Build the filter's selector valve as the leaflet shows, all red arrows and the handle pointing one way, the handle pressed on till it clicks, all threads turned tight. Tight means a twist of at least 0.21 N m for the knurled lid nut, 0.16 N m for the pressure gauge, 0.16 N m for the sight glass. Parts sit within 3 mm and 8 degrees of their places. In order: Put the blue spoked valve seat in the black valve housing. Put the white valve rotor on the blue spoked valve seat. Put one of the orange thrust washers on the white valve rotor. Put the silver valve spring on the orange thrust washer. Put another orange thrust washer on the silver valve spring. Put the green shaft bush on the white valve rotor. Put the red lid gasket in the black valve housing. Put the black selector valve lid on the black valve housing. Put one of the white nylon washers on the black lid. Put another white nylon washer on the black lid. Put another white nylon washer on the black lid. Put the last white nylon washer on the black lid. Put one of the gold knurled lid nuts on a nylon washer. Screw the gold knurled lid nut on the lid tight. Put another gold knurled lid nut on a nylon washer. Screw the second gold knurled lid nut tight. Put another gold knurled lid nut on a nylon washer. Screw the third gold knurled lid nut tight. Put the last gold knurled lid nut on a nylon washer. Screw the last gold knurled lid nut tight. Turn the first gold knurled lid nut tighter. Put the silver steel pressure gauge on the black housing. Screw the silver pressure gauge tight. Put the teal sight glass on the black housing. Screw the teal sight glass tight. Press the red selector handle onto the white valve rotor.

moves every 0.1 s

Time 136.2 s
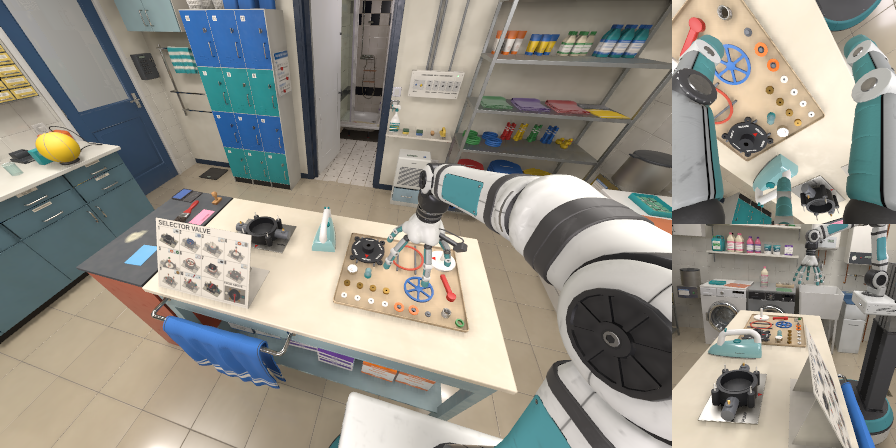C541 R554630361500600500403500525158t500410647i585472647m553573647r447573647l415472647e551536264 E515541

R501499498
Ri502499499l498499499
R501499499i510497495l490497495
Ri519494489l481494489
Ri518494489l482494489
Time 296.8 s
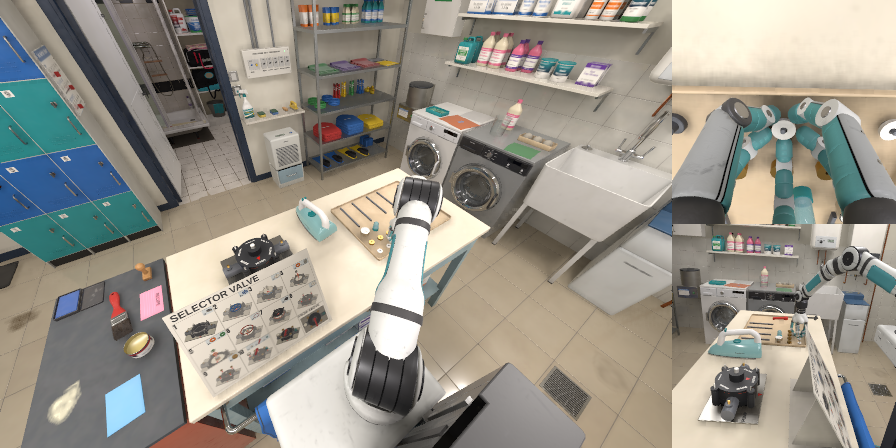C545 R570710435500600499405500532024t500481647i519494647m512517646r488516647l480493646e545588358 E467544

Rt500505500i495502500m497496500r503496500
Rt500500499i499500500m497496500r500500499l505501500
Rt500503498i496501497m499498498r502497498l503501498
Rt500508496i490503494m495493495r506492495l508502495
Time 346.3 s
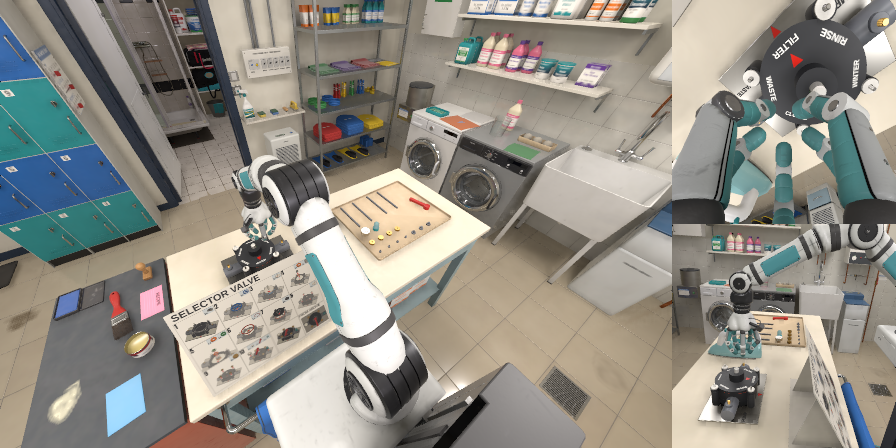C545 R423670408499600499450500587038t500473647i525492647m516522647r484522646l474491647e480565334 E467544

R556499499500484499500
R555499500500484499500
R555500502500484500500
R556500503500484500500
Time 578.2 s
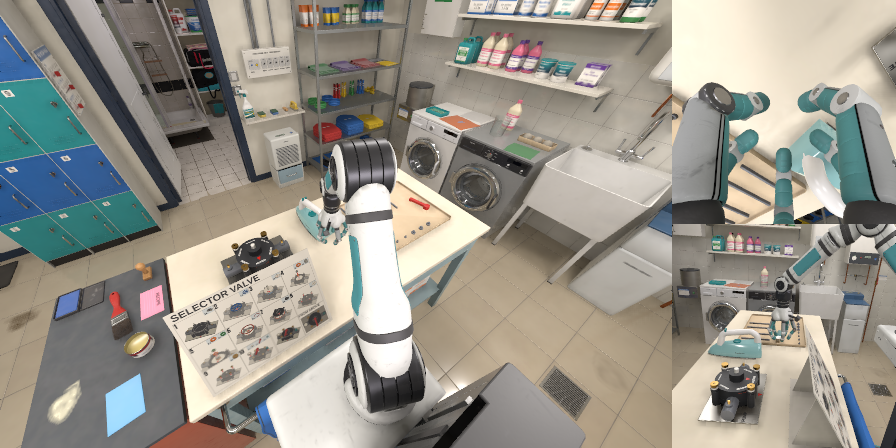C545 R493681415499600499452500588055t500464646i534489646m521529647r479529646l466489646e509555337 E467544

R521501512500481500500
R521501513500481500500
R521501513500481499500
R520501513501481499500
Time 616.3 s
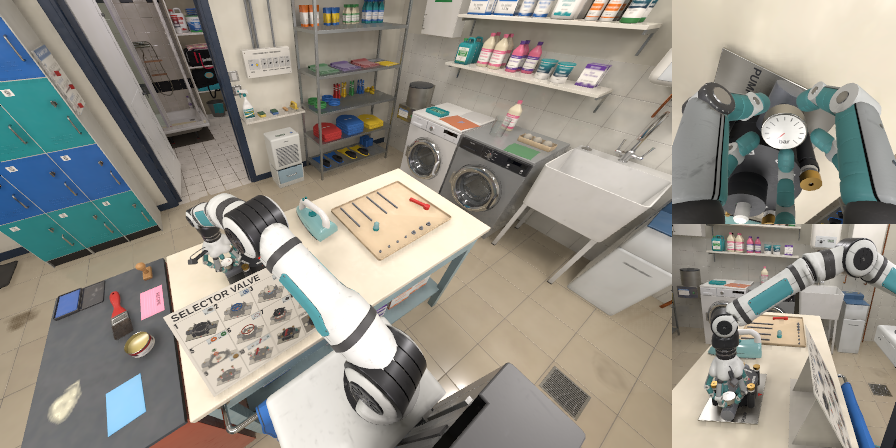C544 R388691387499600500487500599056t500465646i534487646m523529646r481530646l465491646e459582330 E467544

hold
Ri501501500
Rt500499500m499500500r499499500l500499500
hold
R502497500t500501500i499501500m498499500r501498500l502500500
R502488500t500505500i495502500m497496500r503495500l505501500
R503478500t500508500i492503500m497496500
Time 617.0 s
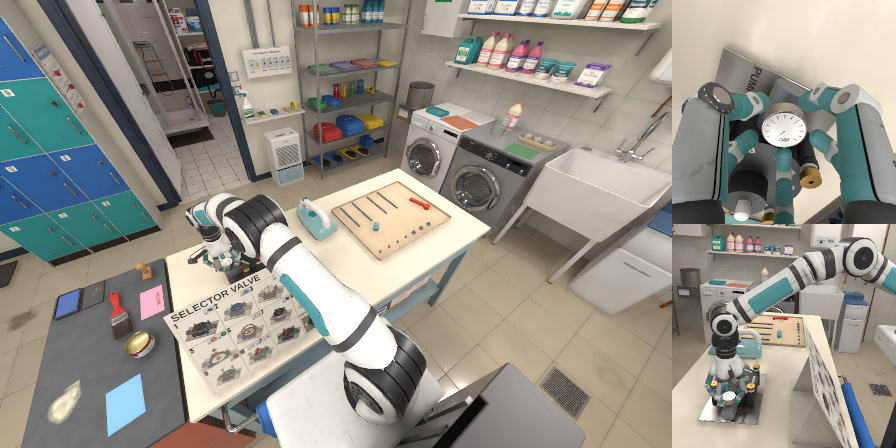C545 R388690388499600500487500599054t500465646i534489646m521529647r480528647l467489647e460581330 E467544

R509470501500499500500t500504500i496502500m497496500r503495500l505501500
R519465503500497500500t500504500i496502500m497496500r503496500l505502500
R532468506500494500500t500503500i497501500m497496500l504502500
R543474508500491500500t500506498i491503497m495493497r505493497l508503497
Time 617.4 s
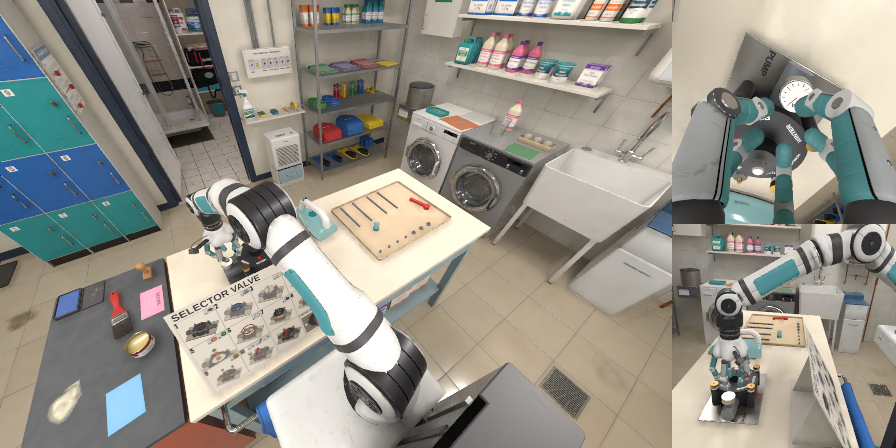C544 R393678389499600500484500599043t500471646i529491646m518524647r483523647l472491647e466571328 E467544

R549482510500487500500t500500501i499500500m499499500r501499500l501500500
R551488510500484500500t500502499i496501498m497496498r503496498l505501498
R552493510499482499500t500508497i489503495m493490495r507490495l511504495
R552495510499481499500t500500501i501499501m501501501r499502501l499500501
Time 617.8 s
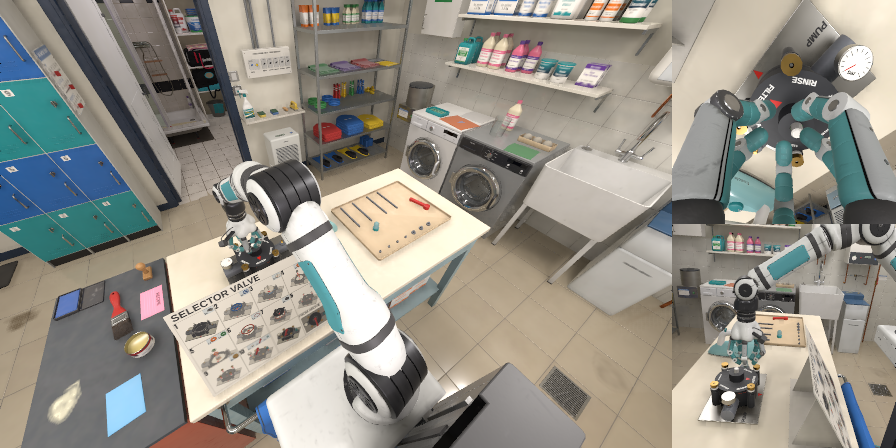C544 R416671394499600499461500592030t500475645i522493644m513518645r487518645l478493644e478560327 E467544

R552497511500482500500t500498501
R551499511500482500500
R551499511500481499500
R551499512500481499500r499501500
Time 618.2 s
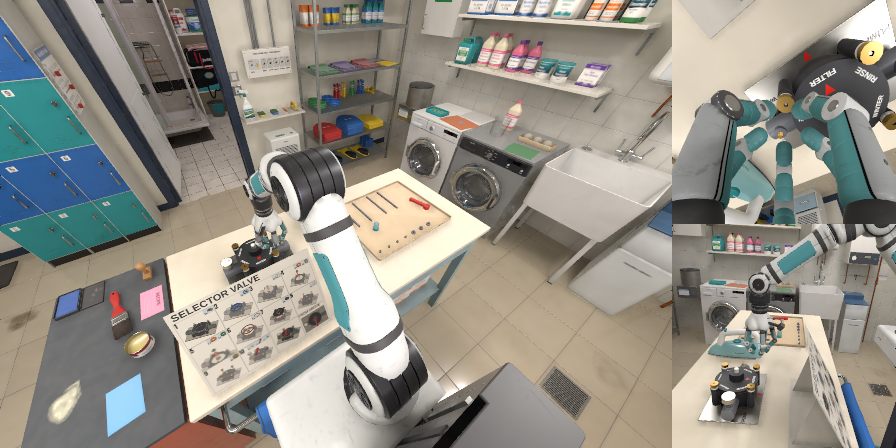C545 R438671399499600499437500578037t500473646i525492646m516521647r485522647l475492646e488554328 E467544

R551500514500482500500
R551501515500482500500
R550501516500482499500
R549500517501481499500
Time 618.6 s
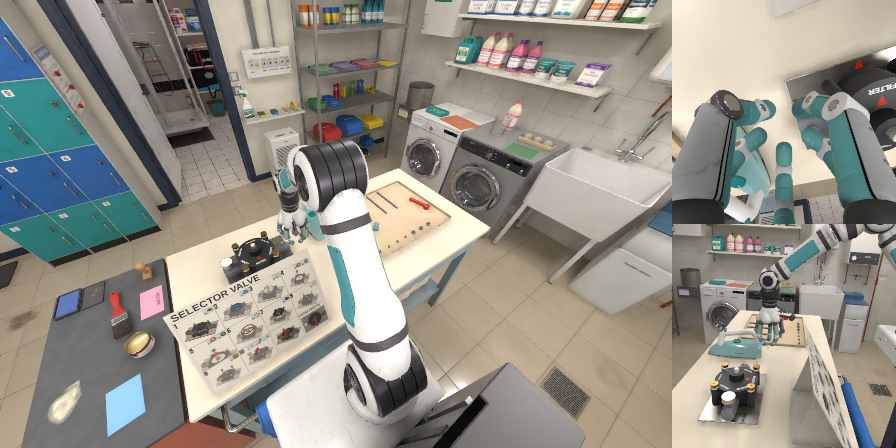C545 R459671405499600499418500558037t500473646i525491646m516522647r484522646l475492646e497552330 E467544

R549500518501481500500
R549501519500482500500
R548502520500482499500
R547502522500481499500
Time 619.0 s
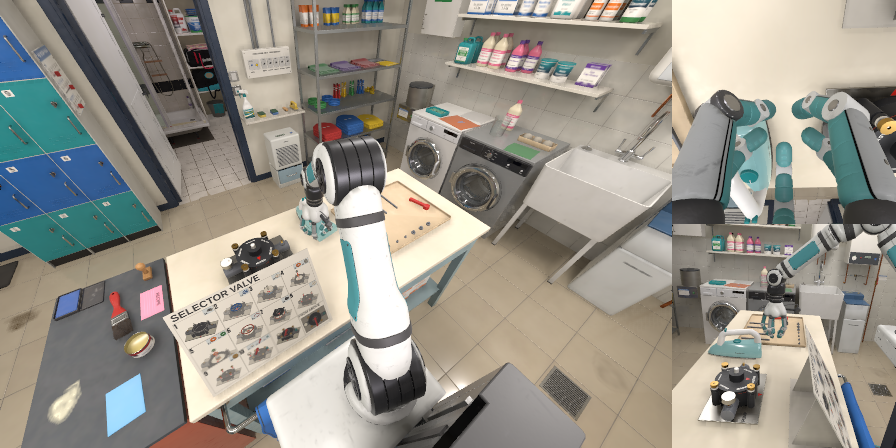C545 R480672414499600499406500533037t500473646i525491646m516522647r484522646l475492646e504553333 E467544

R546502523500481499500
R546503523500482500500
R545503525501482500500
R544503526501482500500
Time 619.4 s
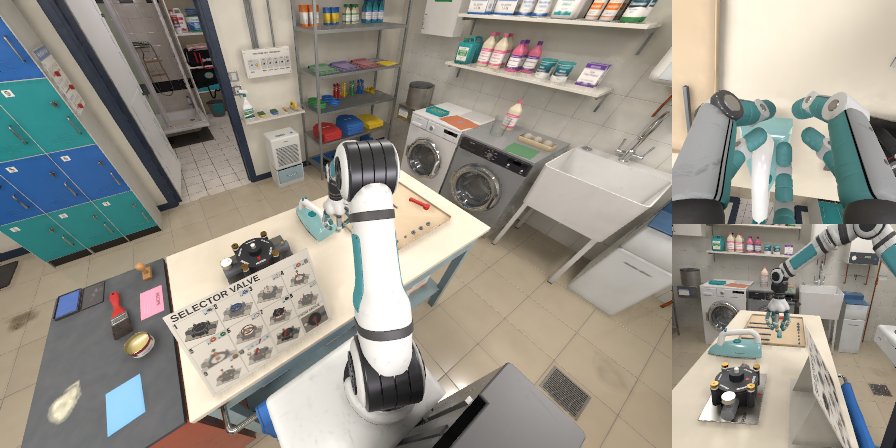C545 R499674425500600498400500506037t500473646i525491646m516522647r484522646l475492646e512557340 E467544

R543503526500482499500
R543503527500481499500
R543504528501481500500
R543505528501482500500
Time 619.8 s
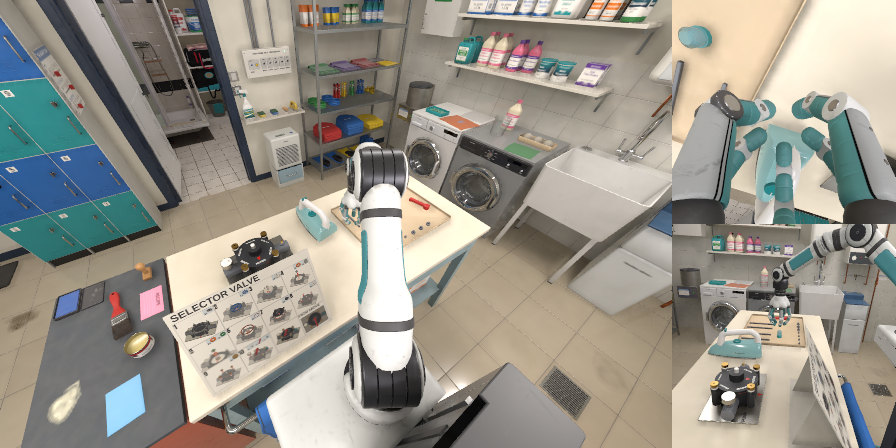C545 R517675437500600498402500478037t500473646i525491646m516522647r484522646l475492646e519565348 E467544

R542508527501482500500
R542510528501482499500
R541514527501484499500
R540519526500487500500
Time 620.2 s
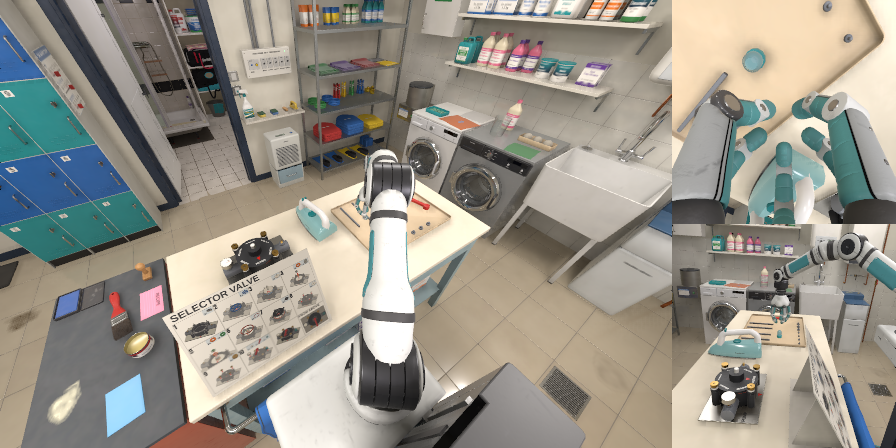C545 R535680450501600499411500454037t500473646i525491646m516522647r484522646l475492646e527578356 E467544

R533526521500491500500
R525531516501495500500
R513528508
R504522502501499499500
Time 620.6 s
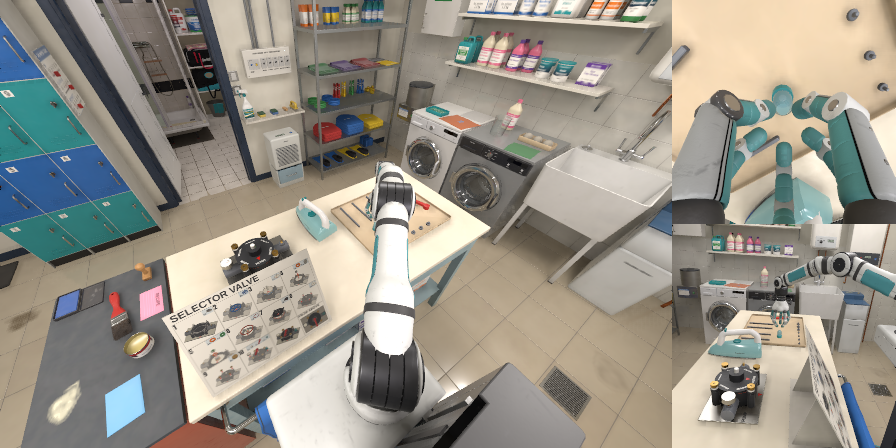C545 R546693457500600498416499446037t500473646i525491646m516522647r484522646l475492646e532594363 E467544

R500511500
hold
hold
R500499498
hold
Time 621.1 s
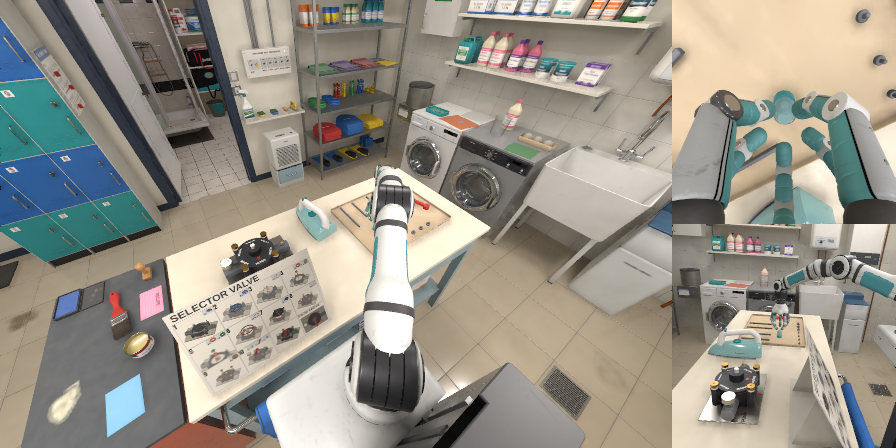C545 R546696457501600499416500445037t500473646i525491646m516522647r484522646l475492646e532596364 E467544

hold
R499498498
R498498497
hold
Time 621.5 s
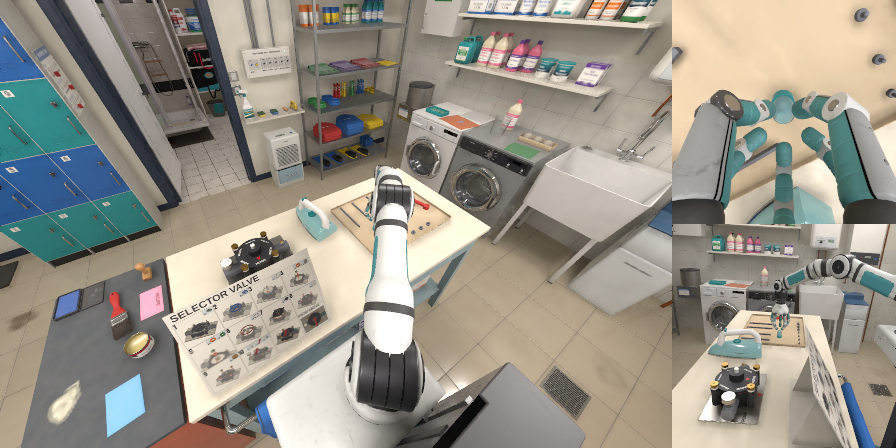C545 R546696457501600499416500445037t500473646i525491646m516522647r484522646l475492646e532596363 E467544

hold
hold
R500504499
R500510498
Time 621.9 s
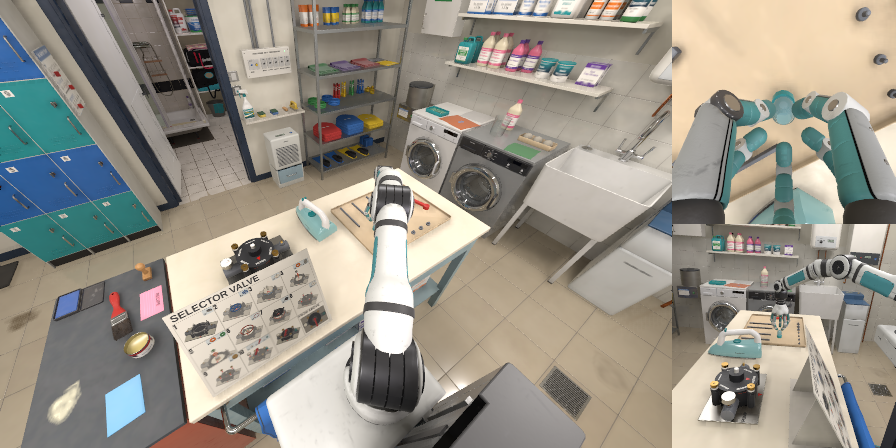C545 R546697457501600499416500445037t500473646i525491646m516522647r484522646l475492646e532596364 E467544

R500515498
R500517498
R500516499
R500512499
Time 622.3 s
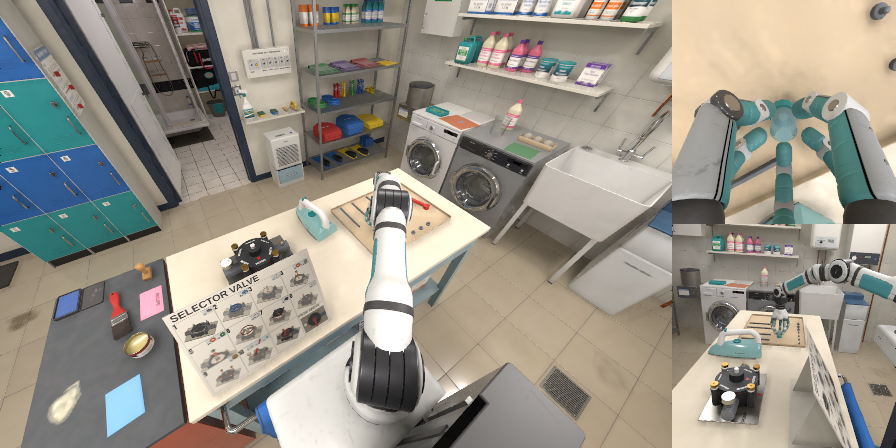C545 R546705457501600499416500445037t500473646i525491646m516522647r484522646l475492646e532600365 E467544

R500506498
hold
hold
R499499499
hold
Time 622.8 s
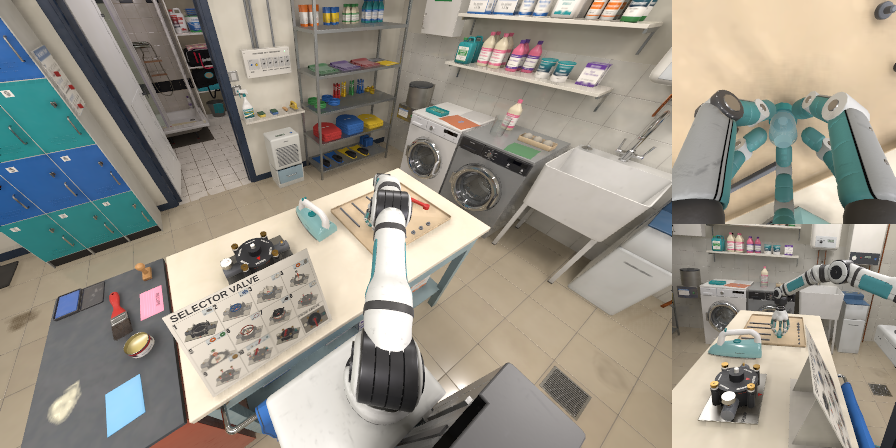C545 R546706457501600499416500445037t500473646i525491646m516522647r484522646l475492646e532601365 E467544

Rt500501500i499501500m499499500r501499500l501500500
Rt500504500i496502500m497496500r503496500l504501500
hold
Rt500504500i496501500m497496500r503496500l504501500
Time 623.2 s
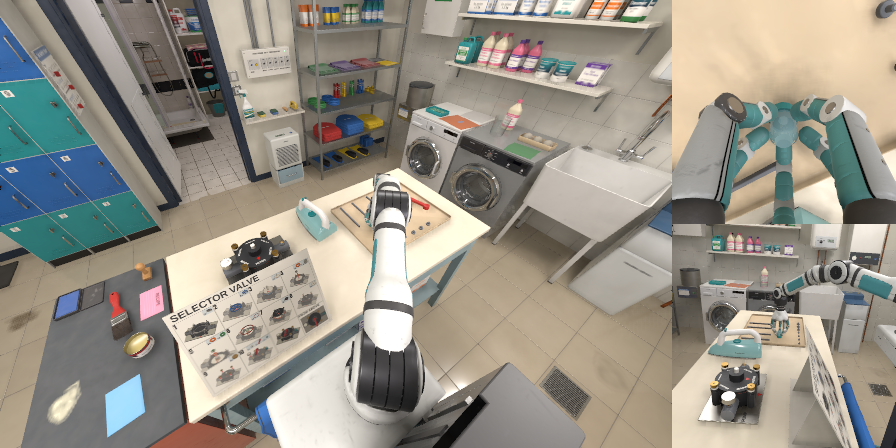C545 R546706457501600499416500445030t500477646i522493646m514519647r486519647l478493647e532602365 E467544

Rt500504500i495501500m497496500r503496500l505501500
Rt500504500i496501500l504501500
Rt500506497i491503495m494491495r506492495l510503495
Rt500513492i481506488m488483487r512483488l519507488
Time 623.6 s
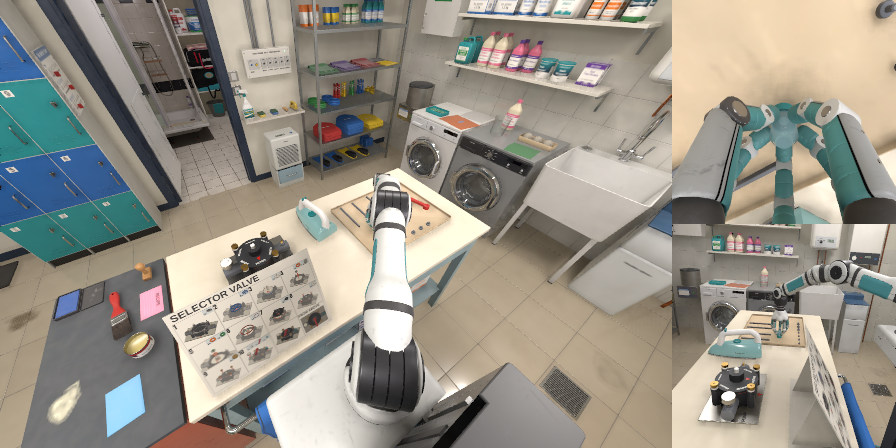C545 R546706457501600499416500445023t500480646i519494646m511515646r489516646l482494646e532602365 E467544

Rt500517490i476508484m485479483r515480484l523508484
Rt500515492i479507487m486482486r513482487l521507487
Rt500516491i477508485m485480485r514480485l523507485
Rt500517490i476508484m484480483r514480484l524507484
hold
R500497498
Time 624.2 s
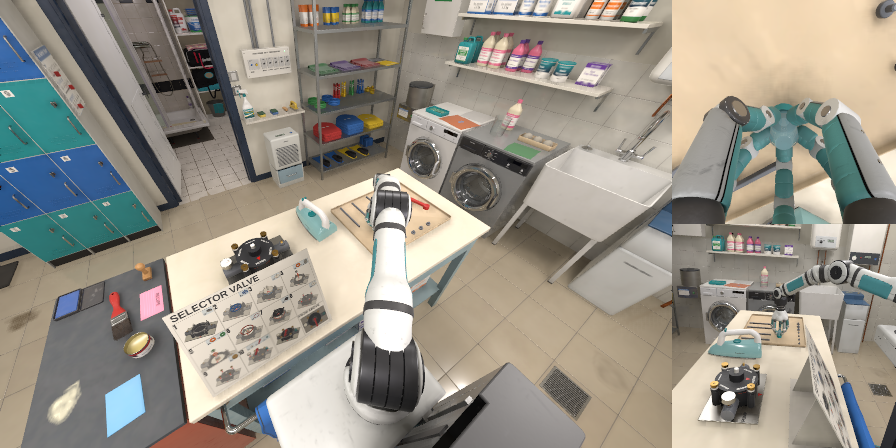C545 R546706457501600499416500445020t500481645i518494645m511514645r490515645l483494645e532602365 E467544

R500490498
R499480498
R495469496500498500500
R490461492500495500500
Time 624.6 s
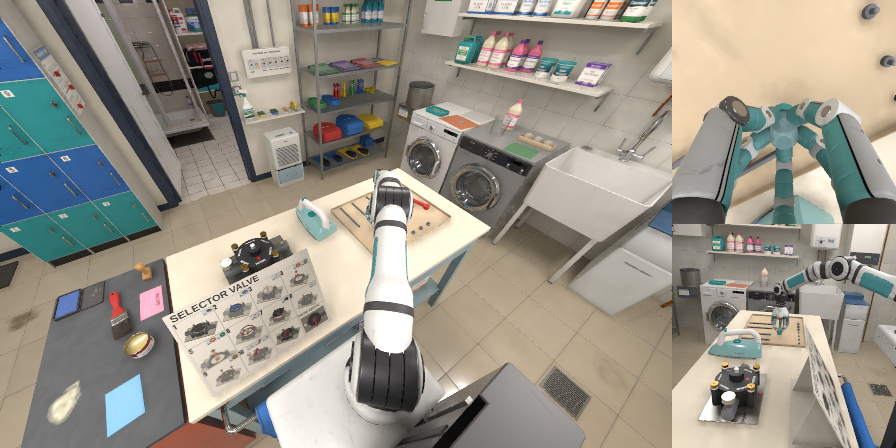C545 R545699456501600499417500444020t500481645i518494645m511514645r490515645l483494645e532596363 E467544

R480460486500491500500
R471463480500487500500
R463470475500484500500
R460477472500483500500
